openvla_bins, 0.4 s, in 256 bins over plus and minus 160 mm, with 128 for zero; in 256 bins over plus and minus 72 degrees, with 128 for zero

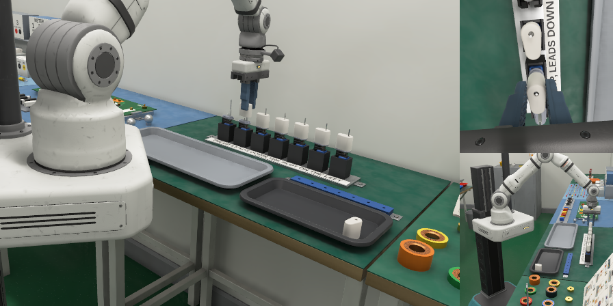R 51 -132 1236, -5 95 32, -63 21 -75, 21. Base. Camera 1212, 7 -94 -33

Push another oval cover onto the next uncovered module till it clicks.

127 142 133 128 128 128 34 128 128 128
